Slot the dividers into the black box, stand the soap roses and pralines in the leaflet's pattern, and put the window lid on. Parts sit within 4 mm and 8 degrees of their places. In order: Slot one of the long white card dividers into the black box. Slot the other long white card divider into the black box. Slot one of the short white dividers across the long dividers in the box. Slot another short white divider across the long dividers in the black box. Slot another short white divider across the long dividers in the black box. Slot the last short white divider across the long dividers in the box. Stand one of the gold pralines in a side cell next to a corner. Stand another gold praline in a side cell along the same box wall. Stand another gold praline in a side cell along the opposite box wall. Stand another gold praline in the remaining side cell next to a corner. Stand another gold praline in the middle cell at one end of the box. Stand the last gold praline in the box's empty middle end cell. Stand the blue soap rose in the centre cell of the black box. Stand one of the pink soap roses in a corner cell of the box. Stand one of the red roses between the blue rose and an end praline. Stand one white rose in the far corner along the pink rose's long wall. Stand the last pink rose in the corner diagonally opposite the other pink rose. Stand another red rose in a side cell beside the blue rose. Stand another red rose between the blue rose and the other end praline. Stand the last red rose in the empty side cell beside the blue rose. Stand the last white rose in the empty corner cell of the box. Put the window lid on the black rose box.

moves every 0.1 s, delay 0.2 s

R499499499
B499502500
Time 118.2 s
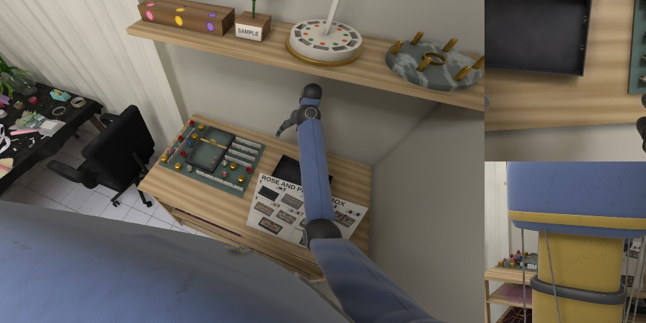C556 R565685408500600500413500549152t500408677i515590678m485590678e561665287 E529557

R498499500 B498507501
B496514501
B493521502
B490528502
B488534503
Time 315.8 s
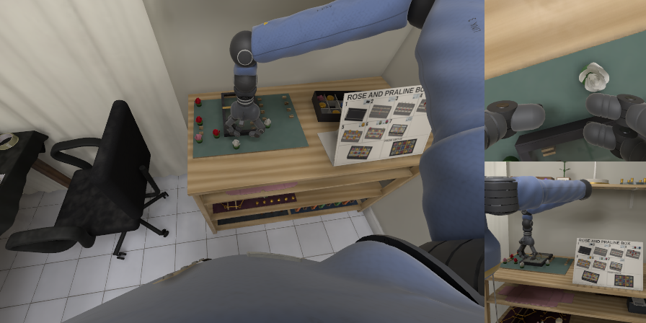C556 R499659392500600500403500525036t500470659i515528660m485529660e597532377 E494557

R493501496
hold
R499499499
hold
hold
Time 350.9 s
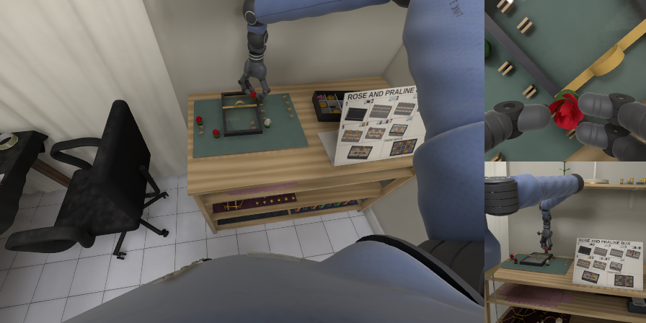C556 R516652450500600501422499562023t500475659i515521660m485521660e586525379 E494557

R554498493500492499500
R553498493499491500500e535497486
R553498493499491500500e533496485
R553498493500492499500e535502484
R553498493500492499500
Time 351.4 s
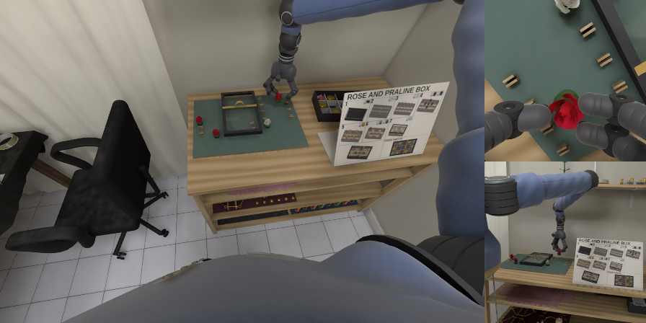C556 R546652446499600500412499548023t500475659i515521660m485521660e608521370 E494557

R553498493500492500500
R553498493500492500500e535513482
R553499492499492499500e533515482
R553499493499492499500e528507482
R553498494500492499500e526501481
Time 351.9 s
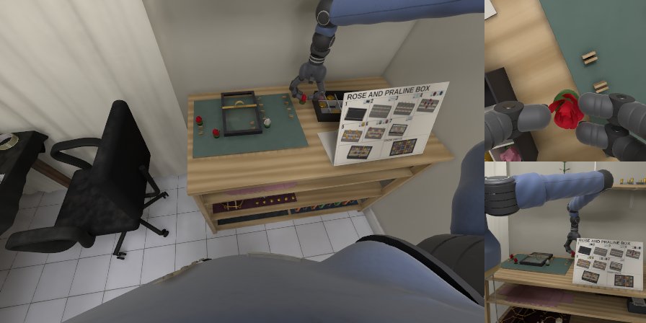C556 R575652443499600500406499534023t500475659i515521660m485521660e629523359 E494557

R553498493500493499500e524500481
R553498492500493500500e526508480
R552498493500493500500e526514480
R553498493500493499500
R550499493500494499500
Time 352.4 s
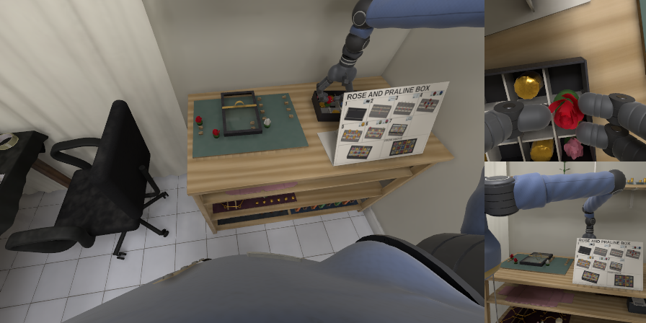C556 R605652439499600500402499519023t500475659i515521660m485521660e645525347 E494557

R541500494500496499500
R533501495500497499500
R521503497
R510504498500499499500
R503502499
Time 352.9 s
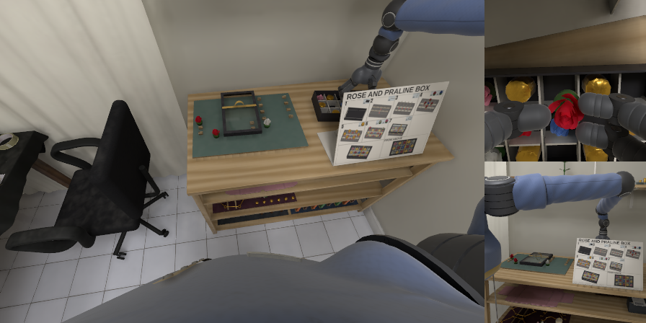C556 R629653436500600500401500510023t500475659i515521660m485521660e655528338 E494557

hold
hold
R499498498
hold
Ri500497499m500497499
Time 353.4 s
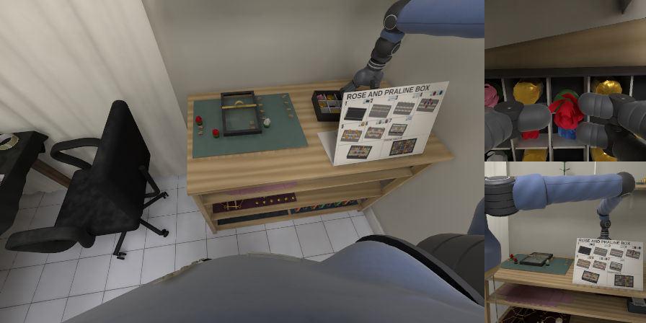C556 R630655436500600500400500510023t500475659i515521660m485521660e656529338 E494557

R498498500
R497498500
hold
hold
hold
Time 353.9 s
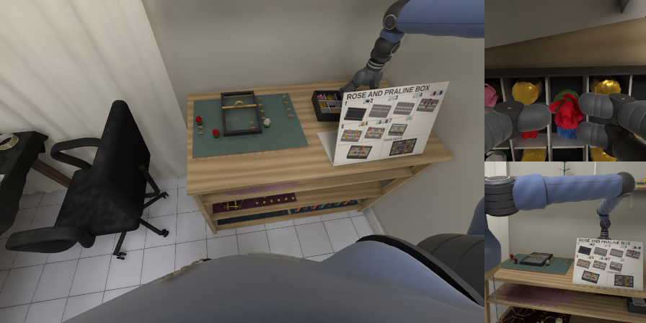C556 R630655436500600500400500510023t500475659i515521660m485521660e656529338 E494557

R499503500
R499509501
R499515500
R500518499e500519503
R500518499e500520503
R500516498
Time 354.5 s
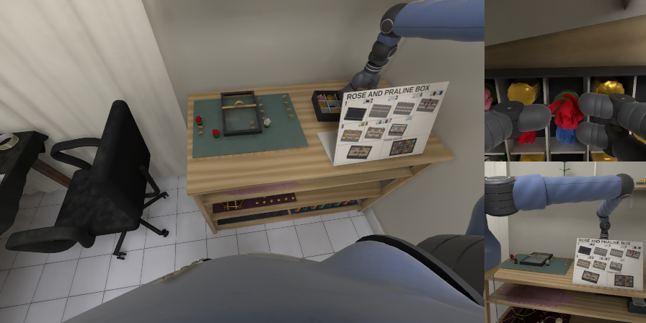C556 R630659437500600499400500510023t500475659i515521660m485521660e655531339 E494557

R499510499
R499505499
R499502499
hold
hold
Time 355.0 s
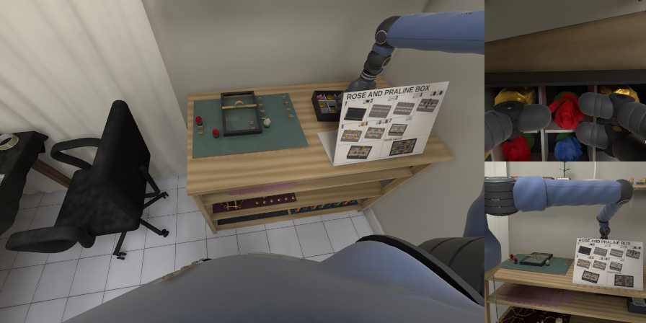C556 R630667437500600499400501510023t500475659i515521660m485521660e655537340 E494557

Rt500503498i500498499m500498499
Rt500501500i500499500m500499500
Rt500499500i500501500m500501500
Rt500498500i500502500m500502500
Rt500496500i500504500m500504500
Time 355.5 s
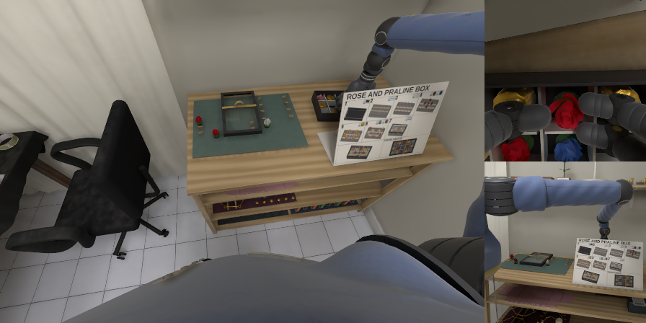C556 R630668437500600500400500510023t500475659i515521660m485521660e655537340 E494557

Rt500495500i500505500m500505500
Ri500506500m500507500
Rm500506500
Rm500505500
hold
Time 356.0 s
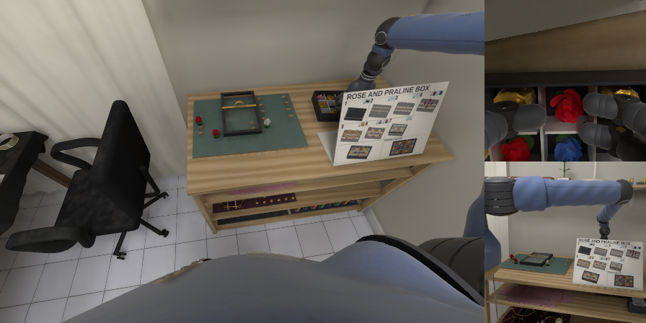C556 R630668437500600500400500510033t500471659i515526660m485526660e655537340 E494557

Rm500502500
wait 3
Rm500500501
Rm500499501
hold
Rm500499500
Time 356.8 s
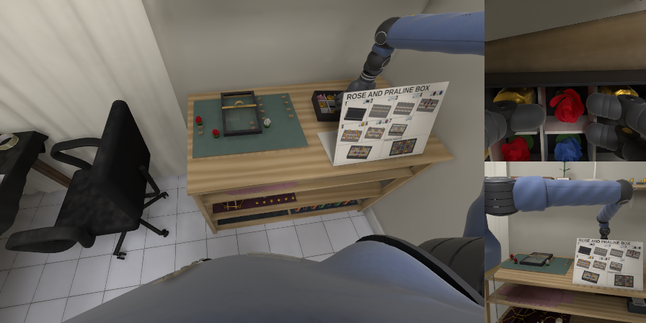C556 R630668437500600500400500510038t500470659i515528660m485531660e655537340 E494557

Rm500499500
Rm500498500
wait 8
Rm500501500
hold
hold
hold
hold
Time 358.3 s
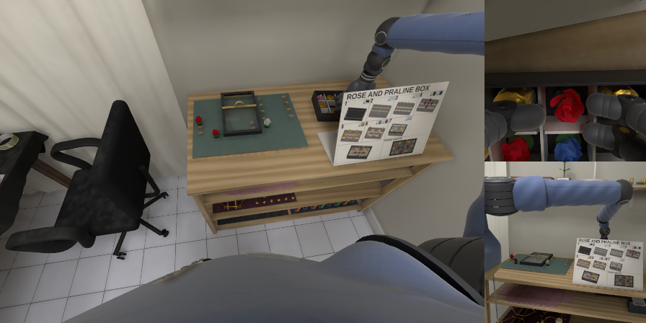C556 R630668437500600500400500510036t500470659i515528660m485528660e655537340 E494557

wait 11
Rm500501501
hold
hold
R499497498
R499489498
R497481499
R487478497m500500499
R474480494
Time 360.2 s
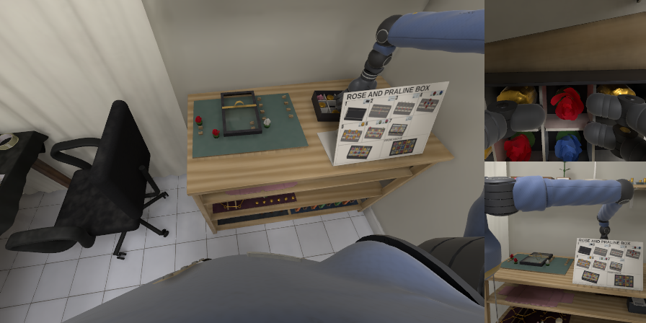C556 R630665437500600500400500510037t500470659i515528660m485529661e655536339 E494557

R461487491e493496507
R452496489e490498510
R448499489e488499512
R448499489500499501500e487501513
R448497489500498501500
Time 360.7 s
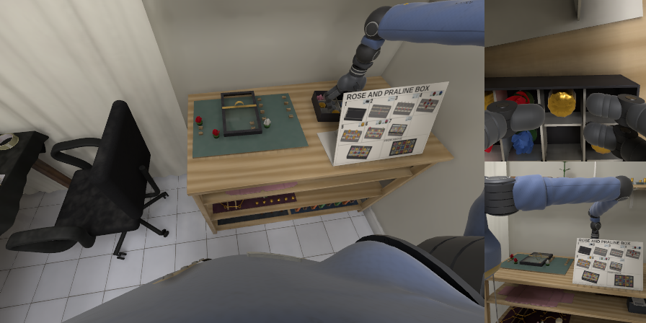C556 R611659433501600500400501510037t500470659i515528660m485529660e654533341 E494557

R448498488500496501500
R448499488499495500500
R448499488499494500500e480501518
R448498489500494501500e478498518
R448498488500493501500e477499518
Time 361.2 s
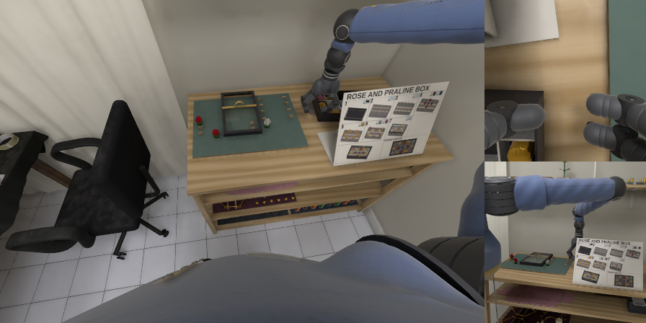C556 R583659428501600500400501504037t500470659i515528660m485529660e646533348 E494557

R448498488500492500500e475500519
R449498489500492500500e474501519
R447498488500492501500e472501519
R448499488500492501500
R448498489500492501500
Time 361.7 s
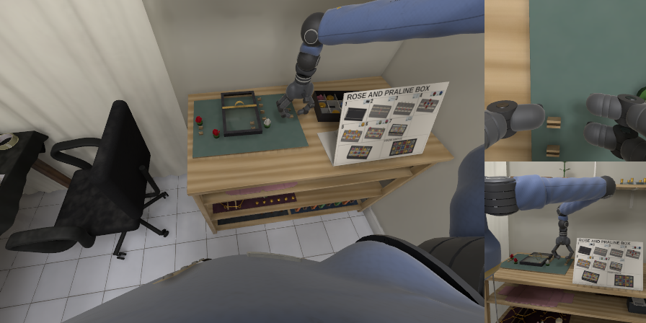C556 R555659422501600500401501489037t500470659i515528660m485529660e633531358 E494557

R448498489500492500500
R449499488500492500500e464502519
R448499488500492501500e465500517
R448498488500492501500e464500516
R447498488500492500500e462502516
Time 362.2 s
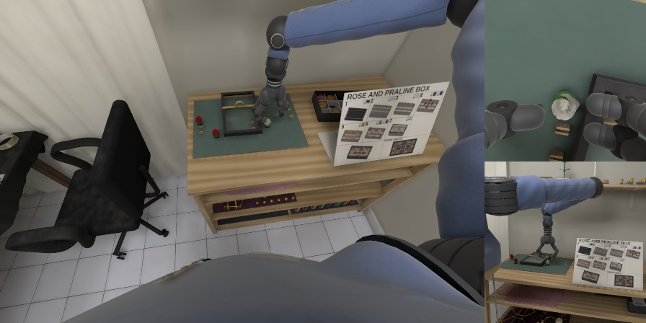C556 R526659416501600500403501474037t500470659i515528660m485529660e615531369 E494557

R448498489500492500500e460502515
R448499489500493500500e459504514
R448499489500493501500e460504512
R448499488500493501500
R450499488500494500500
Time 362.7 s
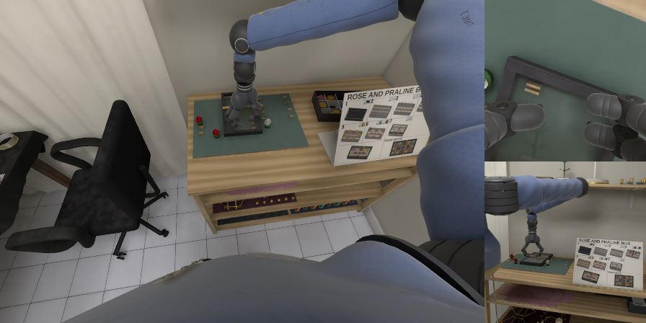C556 R498659411500600500408500460037t500470659i515528660m485529660e593531377 E494557

R453499489500494500500
R459499491500495500500e466501505
R467499492500496501500
R477500494
R487502497501499500500
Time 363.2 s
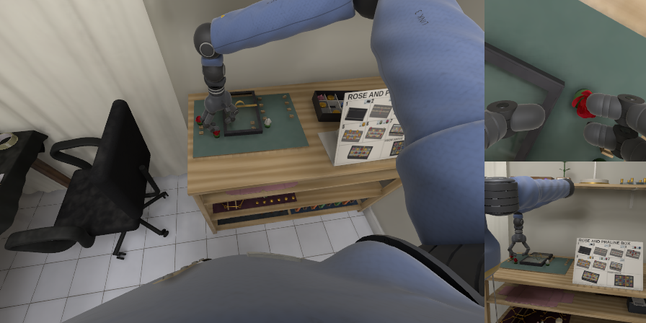C556 R473659406500600500413500450037t500470659i515528660m485529660e571531382 E494557

R494502498
hold
hold
hold
hold
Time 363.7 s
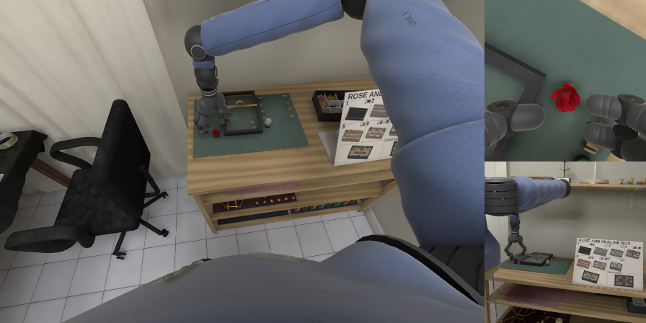C556 R468659405500600500414500449037t500470659i515529660m485529660e565532383 E494557

hold
R500499499
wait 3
R500507499500503500500
R500515499500505500500
R500518499500504500500
